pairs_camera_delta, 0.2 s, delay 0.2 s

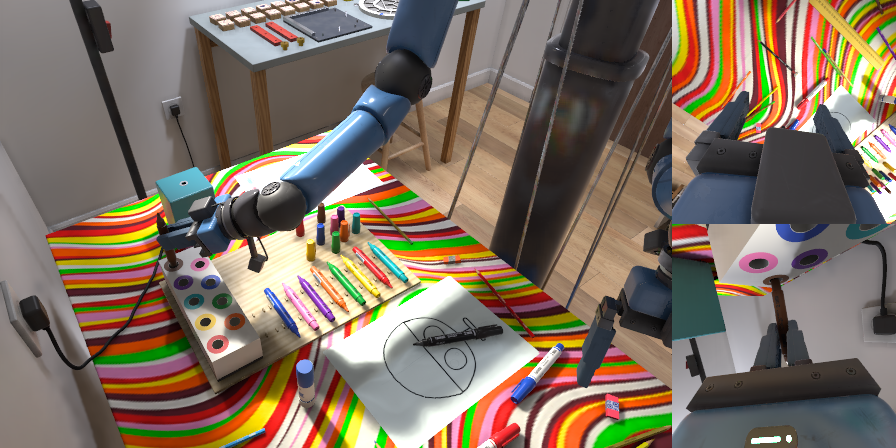R -283 22 832, -90 22 38, -15 66 -73, 14. L 312 171 501, -15 90 40, -91 -29 31, 94. Base. Camera 711, 0 -74 -67

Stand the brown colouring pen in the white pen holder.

R: position x=+0 y=+23 z=+21 grip=-14 | L: position x=+0 y=+0 z=+0 | base forward=+0 left=+0 turn_left=+0.0
